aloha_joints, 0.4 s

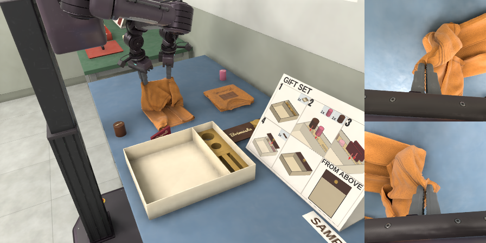R joints 70 1 -105 105 -71 -32 162, 277 95 147, 11 16 -98, -47 88 9, 4. L joints 89 16 -120 98 -70 -2 -34, 395 92 147, -7 16 -98, -42 -90 -12, 2. Torso joints 903. Base. Camera 16 -1139 706, 27 80 -54, 92 -38 -9
[1.559, 0.285, -2.088, 1.708, -1.223, -0.040, -0.587, 0.02, 1.220, 0.024, -1.840, 1.827, -1.241, -0.552, 2.830, 0.03, 0.903, 0.000, 0.000, 0.000]

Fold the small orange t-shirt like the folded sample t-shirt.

[1.558, 0.276, -2.086, 1.702, -1.226, -0.038, -0.584, 0.00, 1.221, 0.035, -1.841, 1.836, -1.238, -0.553, 2.826, 0.02, 0.903, -0.002, 0.094, -0.001]
